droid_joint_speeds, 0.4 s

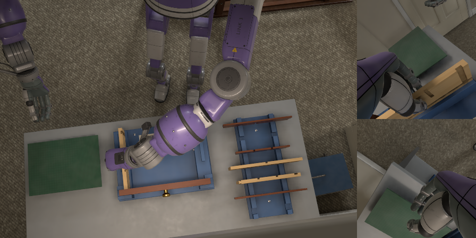R joints 57 84 -79 108 57 -23 -156, 454 -382 131, 92 28 -27, -26 -8 -96, 16, tips 15 31 124, 21 62 125, 4 63 125, -12 63 122. L joints 88 5 -105 52 113 -38 -42, 534 -91 90, -1 2 -100, -26 97 2, 14, tips 16 -31 125, 23 -59 127, 5 -60 125, -13 -59 122. Torso joints 516. Base. Camera 622 112 1193, -22 -4 -98, -16 99 0

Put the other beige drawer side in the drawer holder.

[0.00, 0.00, 0.00, 0.00, 0.00, 0.00, 0.00, 0.83, 0.000, 0.000, 0.000, 0.000, 0.000, 0.000, 0.000, 0.000, 0.000, 0.000, 0.000, 0.000, 0.29, 0.35, -0.25, 0.69, -0.34, 0.39, 0.71, 0.70, -0.001, 0.010, -0.001, -0.004, -0.012, -0.001, 0.000, -0.014, 0.000, 0.000, -0.018, 0.000, 0.000, 0.000, 0.000, 0.000]
